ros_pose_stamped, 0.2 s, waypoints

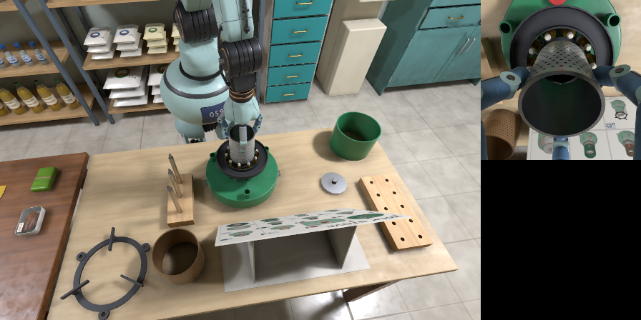R 349 -51 224, 0 0 -100, 83 56 0, 70, tips 0 -42 146, 38 22 147, -37 21 147. Base. Camera 778 -304 766, -52 30 -80, 51 86 -1
pose: {position: {x: 0.3490, y: -0.0510, z: 0.2237}, orientation: {x: -0.470, y: -0.883, z: 0.001, w: 0.001}}
gripper: {position: 0.0698}
thumb: {thumb_x: 0.0000, thumb_y: -0.0420, thumb_z: 0.1461}
index: {index_x: 0.0380, index_y: 0.0217, index_z: 0.1465}
middle: {middle_x: -0.0373, middle_y: 0.0214, middle_z: 0.1466}
base: {forward: 0.0000, left: 0.0000, turn_left: 0.000}

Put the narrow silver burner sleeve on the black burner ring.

pose: {position: {x: 0.3491, y: -0.0511, z: 0.2197}, orientation: {x: -0.470, y: -0.883, z: 0.001, w: 0.001}}
gripper: {position: 0.0552}
thumb: {thumb_x: 0.0000, thumb_y: -0.0253, thumb_z: 0.1417}
index: {index_x: 0.0167, index_y: 0.0082, index_z: 0.1405}
middle: {middle_x: -0.0159, middle_y: 0.0088, middle_z: 0.1399}
